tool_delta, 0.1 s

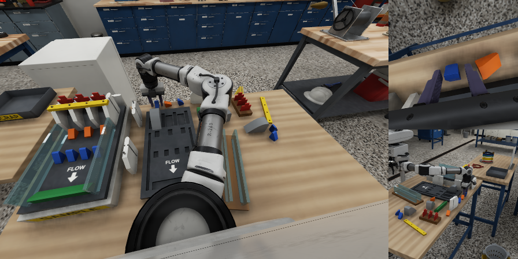R -211 484 569, -1 100 0, 99 1 15, 42. Base. Head -10 52. Camera 508, 0 78 62, 100 0 0

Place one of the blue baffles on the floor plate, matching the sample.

R500500500500500500461
